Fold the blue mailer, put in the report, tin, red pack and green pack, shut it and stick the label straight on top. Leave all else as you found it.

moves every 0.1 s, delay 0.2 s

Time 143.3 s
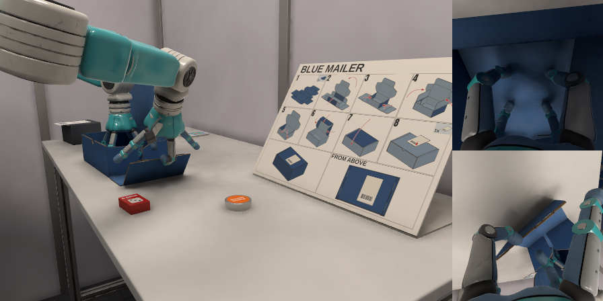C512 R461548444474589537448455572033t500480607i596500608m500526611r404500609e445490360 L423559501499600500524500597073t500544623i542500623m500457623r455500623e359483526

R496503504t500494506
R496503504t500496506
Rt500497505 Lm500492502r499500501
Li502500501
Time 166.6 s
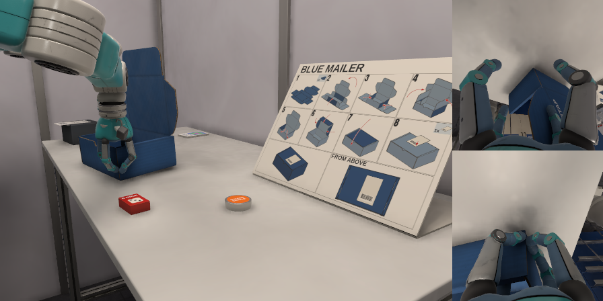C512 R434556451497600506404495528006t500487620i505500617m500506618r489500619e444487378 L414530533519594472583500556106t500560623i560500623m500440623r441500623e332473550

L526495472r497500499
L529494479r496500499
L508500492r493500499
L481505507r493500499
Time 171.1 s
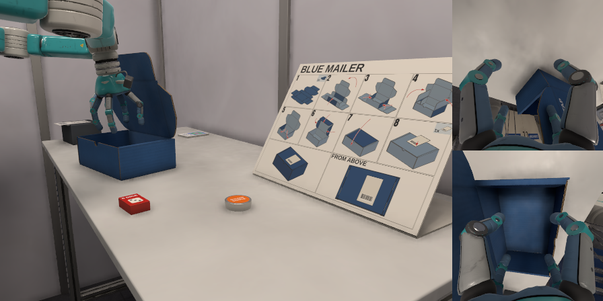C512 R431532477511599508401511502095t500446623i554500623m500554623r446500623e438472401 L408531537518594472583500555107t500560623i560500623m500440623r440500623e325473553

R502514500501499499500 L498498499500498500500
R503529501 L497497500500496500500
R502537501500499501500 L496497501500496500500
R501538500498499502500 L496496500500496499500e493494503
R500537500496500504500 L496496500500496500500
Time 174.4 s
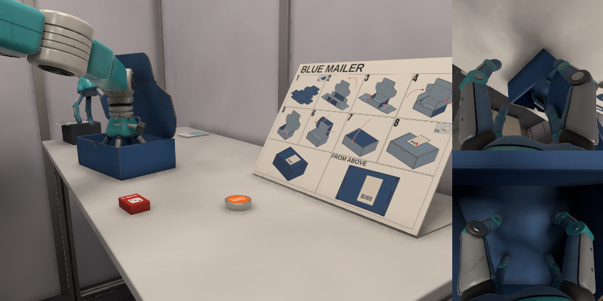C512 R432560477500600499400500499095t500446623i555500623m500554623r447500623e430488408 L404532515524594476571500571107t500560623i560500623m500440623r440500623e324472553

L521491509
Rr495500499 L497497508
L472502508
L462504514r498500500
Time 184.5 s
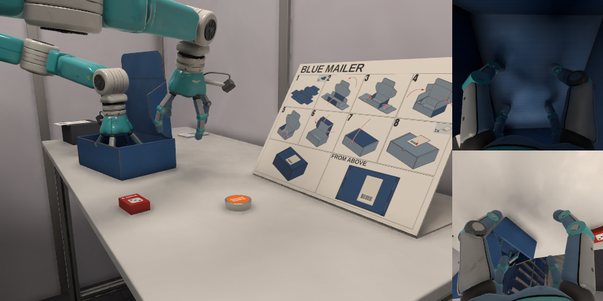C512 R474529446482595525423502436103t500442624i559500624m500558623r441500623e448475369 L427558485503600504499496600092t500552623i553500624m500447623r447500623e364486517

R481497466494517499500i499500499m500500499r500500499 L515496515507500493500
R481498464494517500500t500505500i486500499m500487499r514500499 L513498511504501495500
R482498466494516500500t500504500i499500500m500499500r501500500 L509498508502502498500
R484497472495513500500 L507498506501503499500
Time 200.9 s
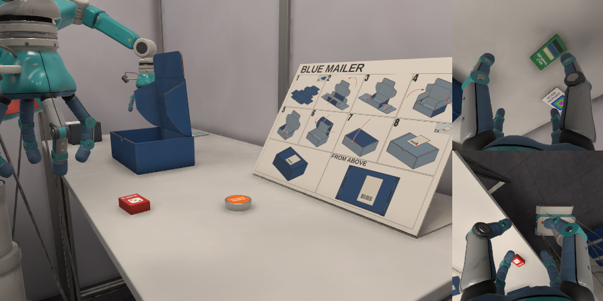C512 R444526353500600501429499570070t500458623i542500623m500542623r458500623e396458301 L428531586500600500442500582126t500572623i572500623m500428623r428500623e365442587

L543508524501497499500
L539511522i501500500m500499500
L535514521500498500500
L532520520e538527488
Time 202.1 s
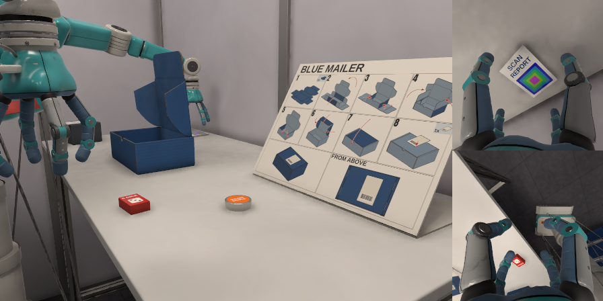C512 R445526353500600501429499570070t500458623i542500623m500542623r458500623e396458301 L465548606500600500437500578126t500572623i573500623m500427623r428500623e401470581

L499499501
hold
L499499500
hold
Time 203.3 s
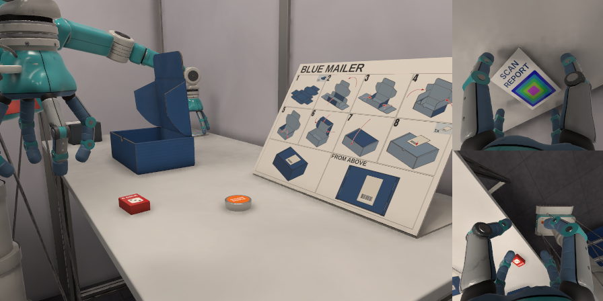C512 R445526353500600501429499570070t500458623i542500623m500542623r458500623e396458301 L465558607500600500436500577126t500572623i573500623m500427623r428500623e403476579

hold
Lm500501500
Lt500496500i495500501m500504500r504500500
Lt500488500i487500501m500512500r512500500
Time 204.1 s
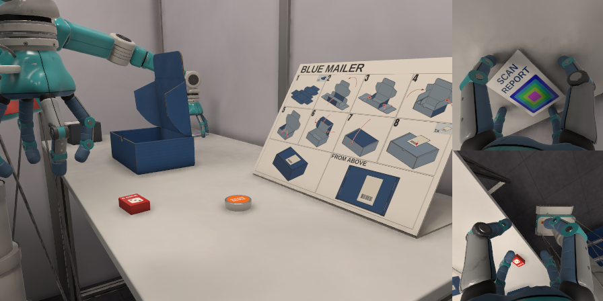C512 R444526353500600501429499570070t500458623i542500623m500542623r458500623e396458301 L464560607500600500436500577112t500563623i564500623m500438623r438500624e404478578

Lt500493501i486500501m500514501r513500501
Lt500493501i498500501m500514501r500500501
Lt500492500m500513500
Lt500491500m500512500
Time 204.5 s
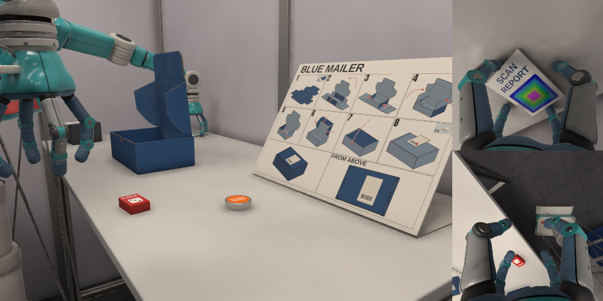C512 R444526353500600501429499570070t500458623i542500623m500542623r458500623e396458301 L464560607500600500436500577096t500557623i559500622m500447623r445500623e404478578

Lt500491500m500512500r499500500
Lt500492500m500512500
Lt500493500m500499500
Lt500494500
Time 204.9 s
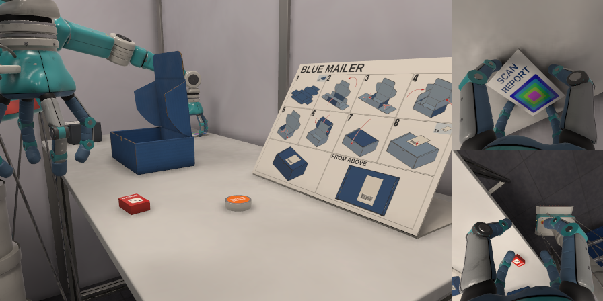C512 R444526353500600501429499570070t500458623i542500623m500542623r458500623e396458301 L465560607500600500436500577078t500549623i559500623m500458623r442500623e404478578

Lt500502500i492500501m500507499r507500501
Lt500496500i480500501m500519496r518500501
Lt500488499i470500499m500529492r528500499
Lt500486498i469500498r528500498
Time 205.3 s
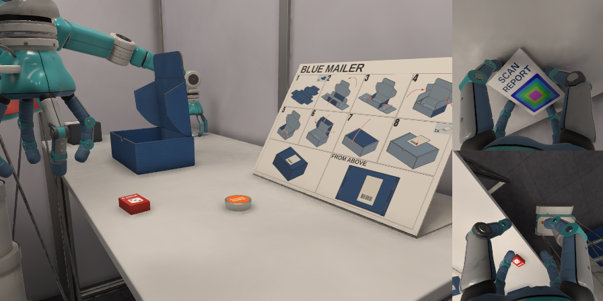C512 R444526353500600501429499570070t500458623i542500623m500542623r458500623e396458301 L465560607500600500436500577072t500545623i559500623m500459623r442500623e404478578

Lt500486498m500525492
hold
hold
L499498500
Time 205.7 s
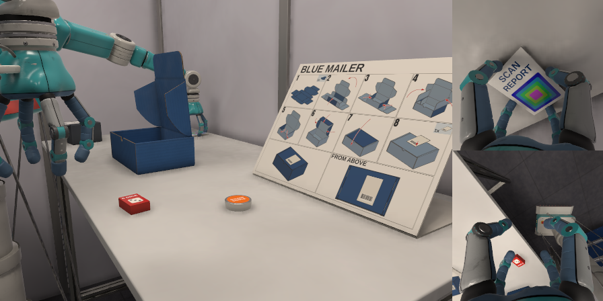C512 R444526353500600501429499570070t500458623i542500623m500542623r458500623e396458301 L465560607500600500436500577068t500545623i557500623m500463623r444500624e404478578

L499491500
L500479501
L499470500
L499477500
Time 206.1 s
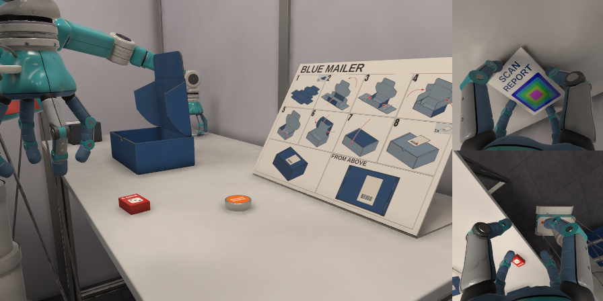C512 R445526353500600500429499570070t500458623i542500623m500542623r458500623e396458301 L464559607500600500436500577068t500545623i557500623m500463623r444500624e404477579

L499491500
hold
hold
L490482494
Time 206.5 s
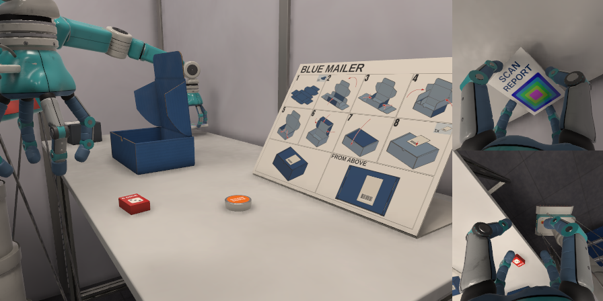C512 R444526353500600500429499570070t500458623i542500623m500542623r458500623e396458301 L464551607500600500436500577068t500545623i557500623m500463623r444500624e401472580

L481467487
L475464481500502500500
L474470474500504500500
L474477468499506500500
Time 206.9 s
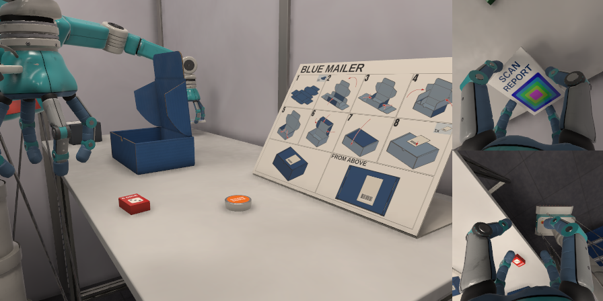C512 R445526353500600501429499570070t500458623i542500623m500542623r458500623e396458301 L461544605500600500436500577068t500545623i557500623m500463623r444500624e395466584

L473483463499507500500
L473488461500508501500
L474491461500509501500m501524493r527501498
L476493461499509500500
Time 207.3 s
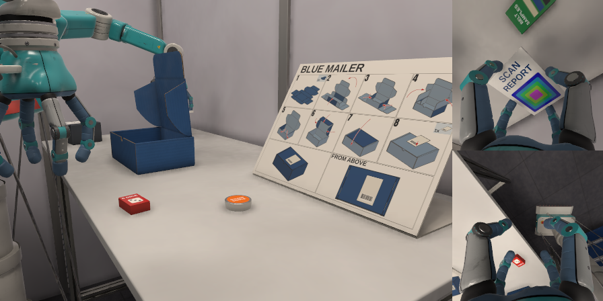C512 R445526353500600501429499570070t500458623i542500623m500542623r458500623e396458301 L450534591501600500442500582068t500545623i557500623m500463623r444500624e382454587

L476493462499509500500
L474493460500509500500m501524493r527501498
L474493461500509500500m501524493r527501498
L483494475499506501500m501524493r527501498
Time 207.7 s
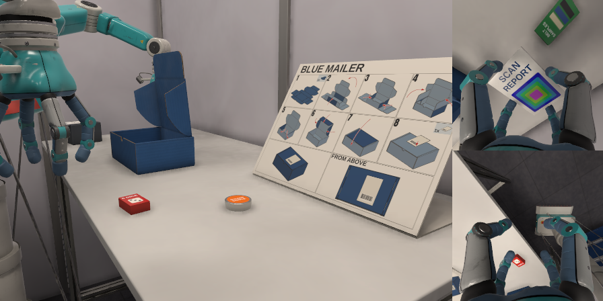C512 R444526353500600500429499570070t500458623i542500623m500542623r458500623e396458301 L438531573500600500455500589068t500545623i557500623m500463623r444500624e372446587

L494497491m501524493r527501498
Lm501524493r527501498
L500499501500500500500i470501499m501524493r527501498
Li470501499m502524493r527501498
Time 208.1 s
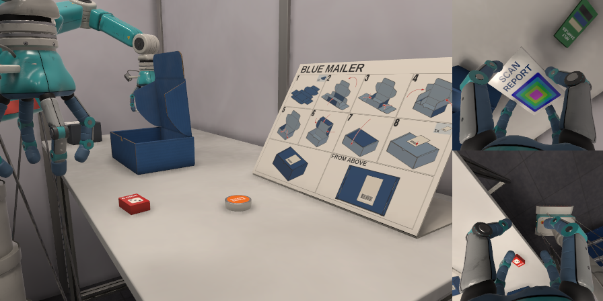C512 R444526353500600501429499570070t500458623i542500623m500542623r458500623e396458301 L432530563500600500462500592068t500545623i557500623m500463623r444500624e371445587

Li471501499m502524493r527501498
Li471501498m502524493r527501498 B500500507
Li471501498m502524493r527501498 B499500519
R500499501 Li471501498m502524493r527501498 B498500534
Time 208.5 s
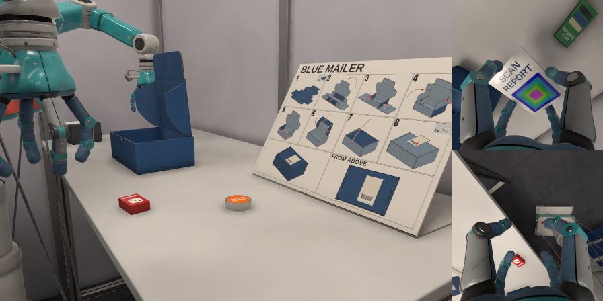C512 R444526353500600501429499570070t500458623i542500623m500542623r458500623e396458301 L432529564500600500462500592068t500545623i557500623m500463623r444500624e370445587

L497499501i471501498m502524493r527501498 B498501546
Li471501498m502524493r527501498 B497502556
R501499501 Li471501498m502524493r527501498 B497503566
Li471501498m502524493r527502498 B497504574
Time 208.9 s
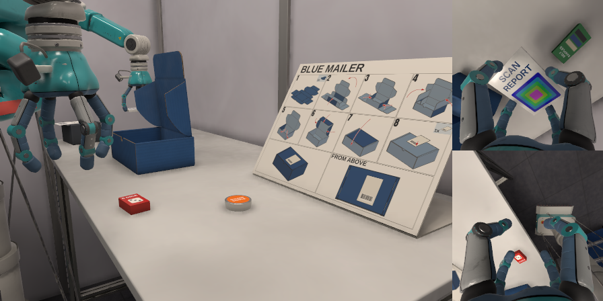C512 R451526360500600501424499564070t500458623i542500623m500542623r458500623e407458304 L421529569500600500454500589068t500545623i557500623m500463623r444500624e358445587

L499498500i471501498m502524493r527502498 B497506576
L499499500i471501498m502524493r527502498 B496508578
Li471501498m502524493r527502498 B496510578
R500499500 Li471501498m502524493r527502498 B496512574
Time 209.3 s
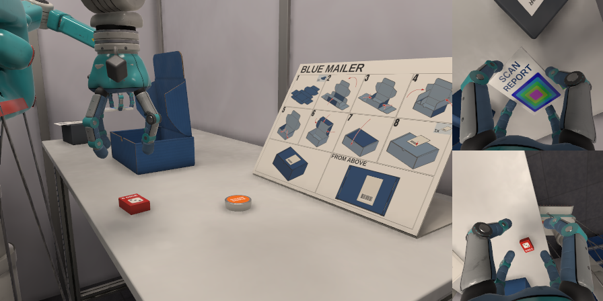C512 R466526381500600500411499546070t500458623i542500623m500542623r458500623e439458319 L390530578500600500436500577068t500545623i557500623m500463623r444500624e321445581

L500498500i471501498m502524493r527502498 B497514565
Li471501498m502524493r527502498 B496516554
L501499500i471501498m502524493r527502498 B496518541
Li471502498m502524493r527502498 B496519530
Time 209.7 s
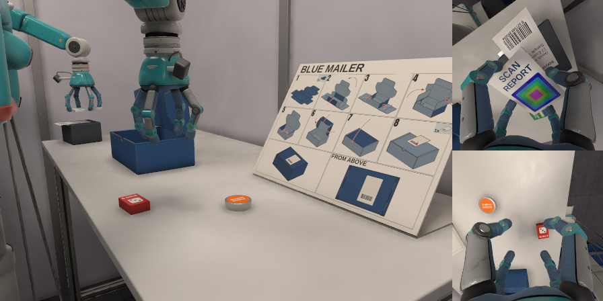C512 R476526404499600500404499527070t500458623i542500623m500542623r458500623e461458336 L361530581500600500421500562068t500545623i557500623m500463623r444500624e294444570

R499499499 Li471502498m502524493r527502498 B496520517
L501499500i471502498m502524493r527502498
R498498498 Li471502498m502524493r527502498
Li471502498m502524493r527502498
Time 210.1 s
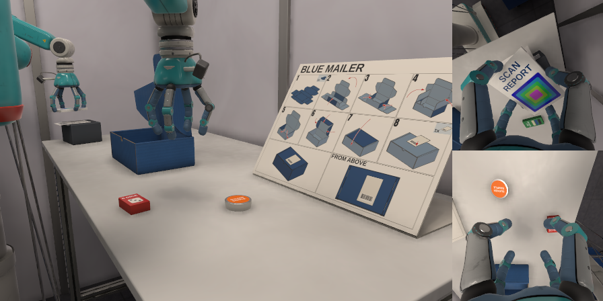C512 R478526411499600500402499521070t500458623i542500623m500542623r458500623e466458341 L353530581500600500418500557068t500545623i557500623m500463623r444500624e288445567

Li471502498m502524493r527502498
Li471502498m502524493r527502498
Li471502498m503524493r527502498
L499498499i471502498m503524493r527502498
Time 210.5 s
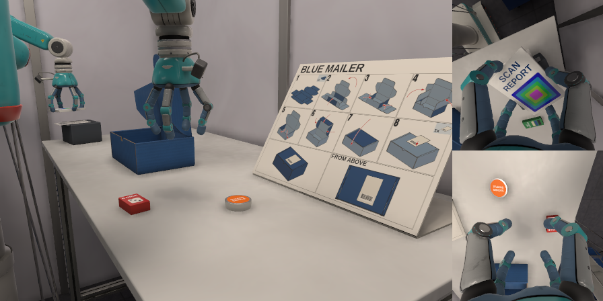C512 R477526411500600500402499520070t500458623i542500623m500542623r458500623e466458341 L351530580500600500417500556068t500545623i557500623m500463623r444500624e287445566

Li471502498m503524493r527502498
Li471502498m503524493r527502498
Li471502498m503524493r527502498
R504501499 L508499490500504500500i471502498m503524493r527502498 B500500500
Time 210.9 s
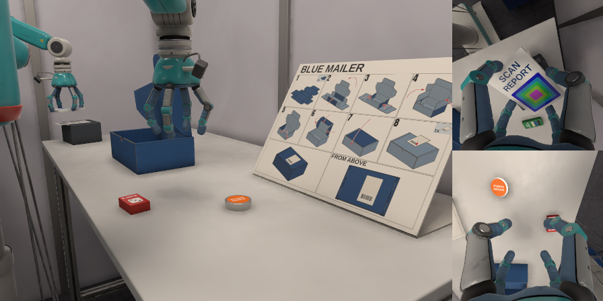C512 R477526411500600500402499520070t500458623i542500623m500542623r458500623e466458341 L351530580500600500417500556068t500545623i557500623m500463623r444500624e287445566

R513504497500502500500 L523499474501510500500i471502498m503524493r527502498
R519506495 L533498463501515499500i471502498m503524493r527502498
R522507495500502500500 L536498461501516499500i471502498m503524493r527502498
R521507496500503500500 L535499461501515499500i471502498m503524493r527502498
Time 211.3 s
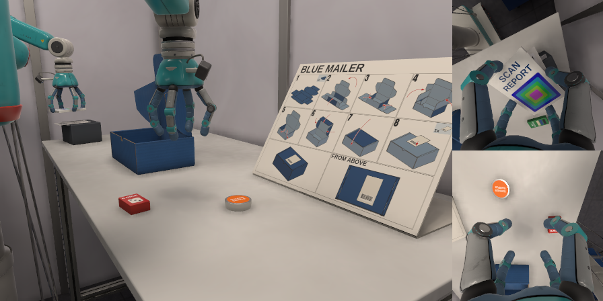C512 R480527411499600500402499521070t500458623i542500623m500542623r458500623e466459341 L355530575500600500421500561068t500545623i557500623m500463623r444500624e289447568

R521507496500503499500 L536499460500516499500i471502498m503524493r527502498
R520507495500502499500i499500500 L538498459500517499500i471502498m503524493r527502498e545521514
R520508495500502500500 L538498458501517499500i471502498m503524493r527503498e550521511
R520509495500502500500 L536499459501516499500i471502498m503524493r527503498e552520507
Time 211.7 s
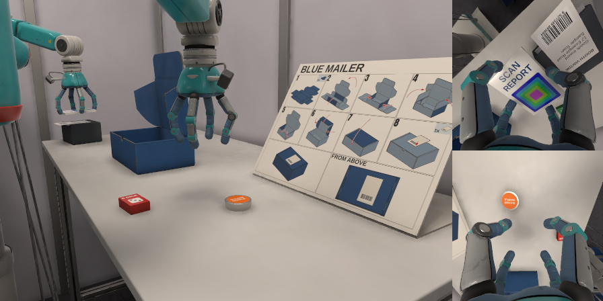C512 R489531409499600500403499524070t500458623i542500623m500542623r458500623e467461342 L371530558501600501438500578068t500545623i557500623m500463623r444500624e302456574

R519512496500502499500 L534499460501514500500i471502498m503524493r527503498e553519503
R517513496500502499500 L532499460500509499500i471502498m503524493r527503498e553516498
R515513496500502500500 L532500457500504499500i471502498m503524493r527503498
R512513497500502500500t500501500m500499500r501500500 L530500455500500499500i471502498m503524493r527503498
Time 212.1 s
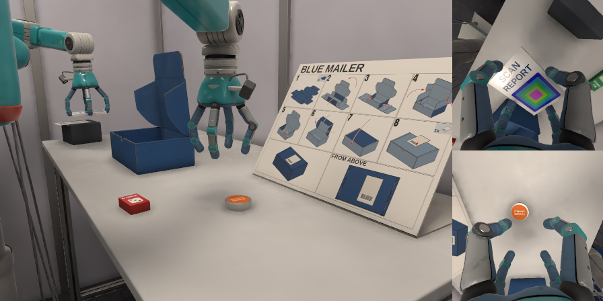C512 R498535407500600500404500527070t500458623i541500623m500542623r458500623e468463344 L387530541502600502458499591068t500545623i557500623m500463623r444500624e325464578

R509515498 L528499456501497498500i471502498m503524493r527503498
R505517499 L526500458501496498500i471502498m503524493r527503498
R501517499 L525500459500497498500i471502498m503524493r526503498e541549473
R500516500 L526500461500496499500i471502498m503524493r526503498e535580460
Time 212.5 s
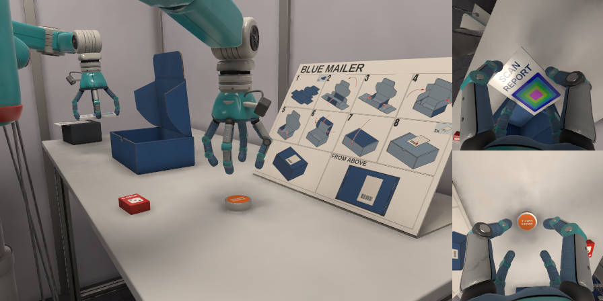C512 R504542406499600500404500530069t500459623i541500623m500541623r459500623e469467346 L401530522504600503460499592068t500545623i557500623m500463623r444500624e349471573

R499509500 L530502465500494499500i471503498m503524493r526503498e533571452
L536502470500494498500i471503498m503524493r526503498e533540454
L542502481501495498500i471503498m503524494r526503498e529513467
L546504495501495498500i471503498m503524494r526503498
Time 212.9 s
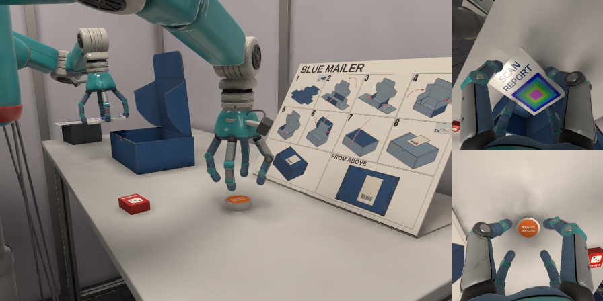C512 R504549406499600500404500529069t500459623i541500623m500541624r459500623e470471347 L413531505505600503454500589068t500545623i557500623m500463623r444500624e365496558

L547508509500496498500i471503498m503524493r526503498
L543510515500497499500i471503498m503524493r526503498
L525505511500498499500i471503498m503524493r526503498
L508500504i471503498m504524493r526503498
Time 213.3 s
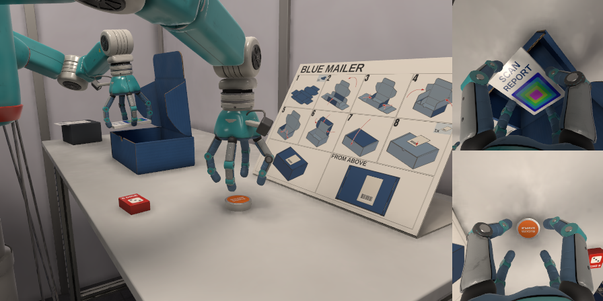C512 R504549406500600500404500529069t500459623i541500623m500541624r459500623e470471347 L432534502507600504447500585068t500545623i557500623m500463623r444500624e376498547

Li471503498m504524493r526503498
Li471503498m504524493r526503498
R499500500 L500501500i471503498m504524493r526503498
R499503499 L503511501i471503498m504524493r526503498
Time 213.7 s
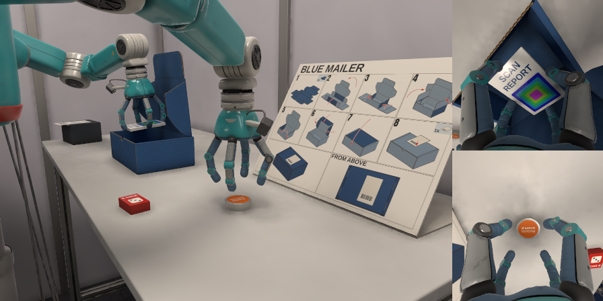C512 R504549406500600500404500529069t500459623i541500623m500541623r459500623e470471347 L439535505507600505446500584068t500545623i557500623m500463623r444500624e378496545

R498507499500501500500 L504522502i471503498m504524493r526503498
R499510499 L503528501500500501500i471503498m504524493r526503498
R499512499 L501530500499500502500i471503498m504524493r526503498
R499513499 L500529500498500502500i471503498m504524493r526503498
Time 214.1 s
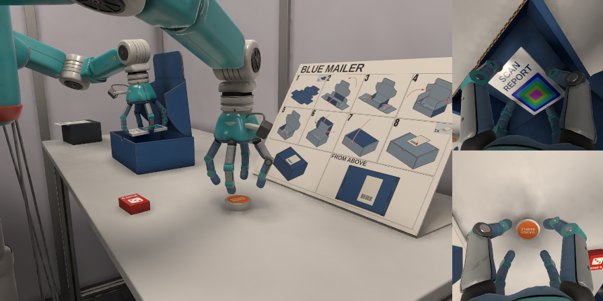C512 R504551406500600500405500530069t500459623i541500623m500541624r459500623e470471347 L440541505507600505446500584068t500545623i557500623m500463623r444500624e378498544

R499512500 L499525500498501503500i471503498m504524493r526503498
R499511500 L499521500498500503500i471503498m504524493r526503498
R500511499 L500516500498500503500i471503498m504524493r526503498
R500509499 L500512500i470503498m504524493r526503498
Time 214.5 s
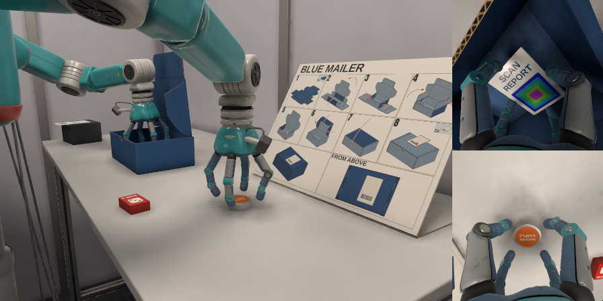C512 R504557406500600500405500530069t500459623i541500623m500541624r459500623e470475348 L441553506503600502446500584068t500545623i557500623m500463623r444500624e377503542

R499506501 L499507500499500501500i470503498m504524493r526503498
R499503500 L499503500i470503498m504523493r526503498
R499503500 Li471503498m504524493r526503498
Rt500501500m500499500r501500500 Li473503499m503522494r524503499
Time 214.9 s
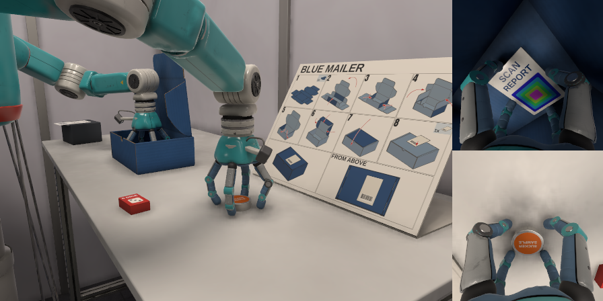C512 R504560405500600500405500530069t500459623i542500623m500541623r459500623e470477349 L441559506500600500446500584068t500545623i557500623m500463623r444500624e377505540

Rt500509500i491500500m500491500r509500500 Lt500494500i487501501m502511498r512502501
Rt500512500i488500500m500488500r512500500 Lt500501500i500500501m500500501r499500500
Rt500512500m500488500r512500500 Lt500502500i502500500m500498500r499500500
Rt500513500i488500500m500488500r512500500 Lt500503500i503500500m500497500r498500500
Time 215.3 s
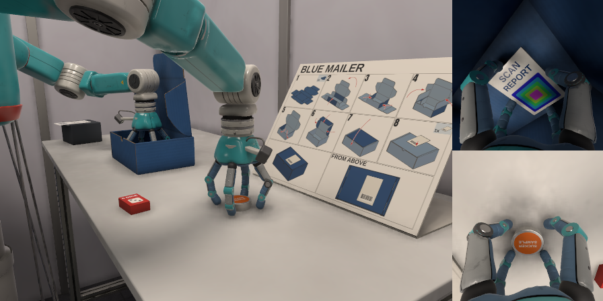C512 R504560406499600499405500530065t500462623i541500623m500540623r460500623e470477349 L441559506500600499446501584069t500545623i557500623m500463623r444500624e377505540

Rt500513500i488500500m500488500r512500500 Lt500503500i503500500m500496500r497500500
Rt500502499i494500500m500498499r502500499 Lt500511500i509500500m500485500r491500500
Rt500508496i491500496m500487495r511500495 Lt500524499i516500499m500467498r486500500
Rt500515493i481500492m500478491r521500490 Li518500498m500462496
